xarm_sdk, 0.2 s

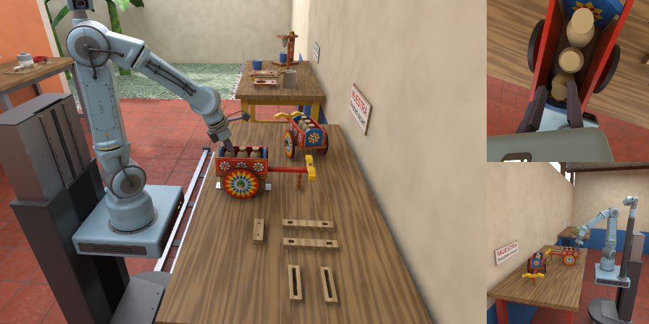R 398 108 163, 35 19 -92, 49 -87 1, 33. Base. Camera 520 -808 637, -8 86 -50, 100 8 -1
arm.set_servo_cartesian([398.1, 107.9, 162.7, 179.6, -23.3, 29.8])
arm.set_gripper_position(385)
base.move(0.0, 0.0, 0.0)

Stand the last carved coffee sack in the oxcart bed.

arm.set_servo_cartesian([393.3, 102.7, 177.7, 179.6, -23.3, 29.8])
